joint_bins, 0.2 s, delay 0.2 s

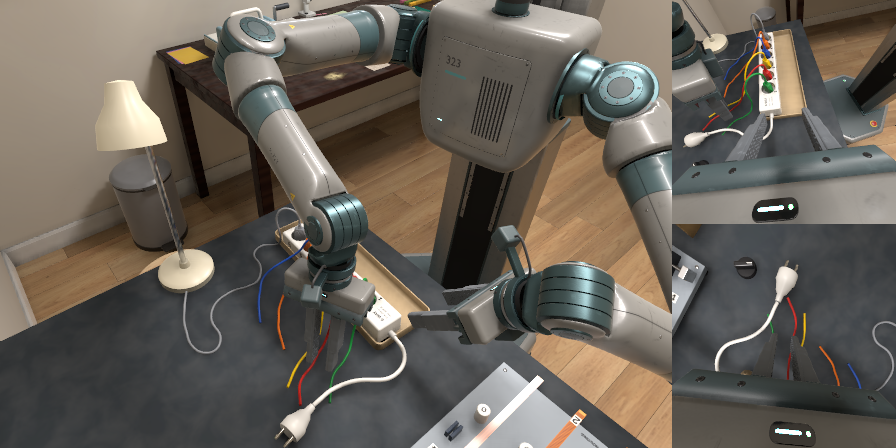R joints 102 3 -115 84 95 -62 -116, 656 81 40, 19 6 -98, 28 -96 -1, 24. L joints 46 47 -30 114 -76 94 -45, 508 187 121, -12 -66 -74, -98 19 -1, 66. Torso joints 600. Camera 954 383 708, -55 -51 -66, -68 73 0

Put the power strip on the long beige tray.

125 126 126 126 129 130 128 49 127 133 132 129 133 129 127 131 128
